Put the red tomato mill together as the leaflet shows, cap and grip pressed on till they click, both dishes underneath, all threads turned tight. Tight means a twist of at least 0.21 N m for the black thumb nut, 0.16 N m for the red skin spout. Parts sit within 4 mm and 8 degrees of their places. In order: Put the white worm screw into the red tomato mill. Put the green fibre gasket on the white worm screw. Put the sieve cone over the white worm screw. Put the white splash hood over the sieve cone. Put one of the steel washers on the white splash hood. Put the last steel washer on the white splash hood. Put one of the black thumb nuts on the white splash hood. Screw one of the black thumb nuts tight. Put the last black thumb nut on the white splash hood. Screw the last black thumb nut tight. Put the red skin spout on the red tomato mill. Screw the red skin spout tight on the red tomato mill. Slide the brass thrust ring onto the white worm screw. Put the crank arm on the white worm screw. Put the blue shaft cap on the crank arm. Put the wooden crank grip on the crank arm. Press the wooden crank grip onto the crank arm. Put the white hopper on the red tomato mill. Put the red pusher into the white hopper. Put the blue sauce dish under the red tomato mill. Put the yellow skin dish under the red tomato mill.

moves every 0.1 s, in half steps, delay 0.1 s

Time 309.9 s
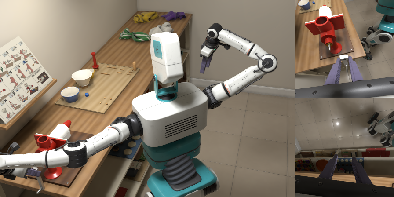C534 R565739661487596527442514420048e630702602 L357771514524580555591500459025e417721486

L465528561498488501500
L491514557
L506504544
L508500527
L504498511
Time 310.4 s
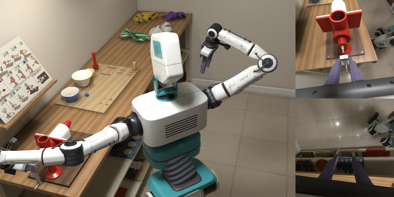C534 R565739662487596527442515420048e630702602 L352776527520581555594499467025e413722489

hold
L501500502
hold
hold
L498498501498500501500
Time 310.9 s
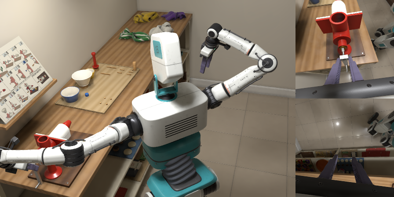C534 R565739662487596527442515420048e630702602 L352776527520581555594499467025e414721488

L499498503
L502498508
L504498511
L504500513
L506500513
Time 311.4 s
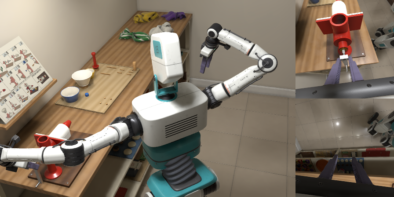C534 R565739662487596527442515420048e630702602 L352775529520582554594499467025e414721488

L506500513
L504498513
L502498508
hold
hold
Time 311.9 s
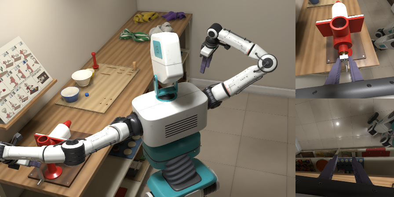C534 R565739662487596527442515420048e630702602 L353776532520582554594499467025e415720488

L502500506
L503500510
L504500511
L503498510
hold
hold
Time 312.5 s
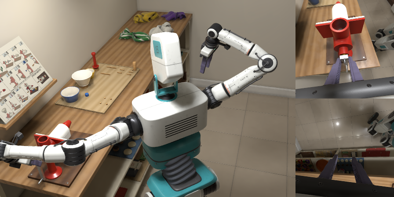C534 R565739662487596527442515420048e630702602 L354776534520582554594499467025e415720488

hold
hold
hold
L501500502
hold
hold
L501500502500500500511
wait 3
L500500500
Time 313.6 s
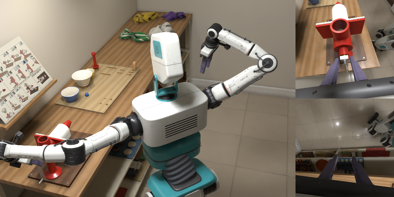C534 R565739662487596527442514420048e630702602 L354775535520582554594499467036e415720488

hold
hold
L496480487
L495460472e499496503
L514448466501502502500e517492493
L542448468504506505500
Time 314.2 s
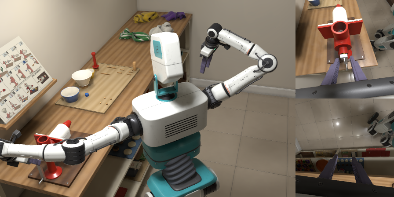C534 R565739662487596527442515420048e630702602 L354770531520581555594500467036e415719488

L572462481507512510500
L587478502514518517500
L578490513516518516500
L562496518513516515500e562526470
L555500522513516515500e544568467
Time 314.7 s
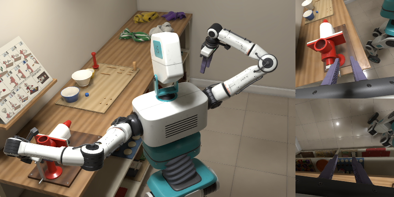C534 R566739661487596527442515420048e630702602 L373762529516578560588515456036e434719479

L560500529514518517500e527622466
L562500537512520519500e512648477
L563502547513520521500e499642496
L565504559514522523500e491630511
L562504569514524525500e486610521
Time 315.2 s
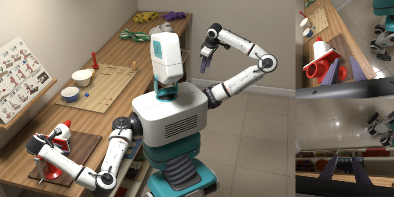C534 R565739661487596527442515420048e630702602 L389763540512574567575537445036e441749473

L556504577513524527500e484582524
L548506584513524527500e484556522
L539506590512524525500e480538517
L532504595512524525500e472526517
L525506597511524528500e464520518
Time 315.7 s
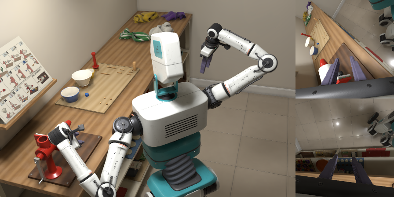C534 R565739662487596527442515420048e630702602 L403764562509569572549560437036e437770478

L516506598512524530500e458512520
L513506599512524530500e452502520
L507506601511522528500e442492523
L501506602510522530500e434482525
L497506604510522530500e431472528
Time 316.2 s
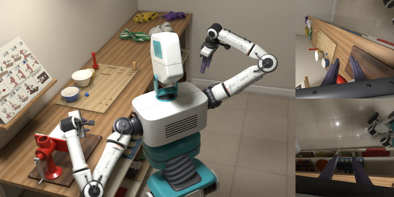C534 R565739662487596527442515420048e630702602 L406766589506564577516575436036e424772484

L495508602508520531500e428464531
L492510601508520531500e427456540
L488510602508520531500e427450546
L485510604508520531500e427446555
L485510604506520534500e430444562
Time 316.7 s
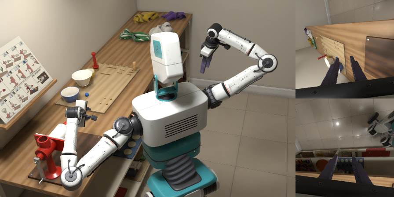C534 R565739662487596527442515420048e630702602 L404768617504560580480579442036e404761494

L482512602506518534500e436444571
L480514603506518532500e443446577
L478514603504518532500
L476516604504518532500
L476518604505518534500
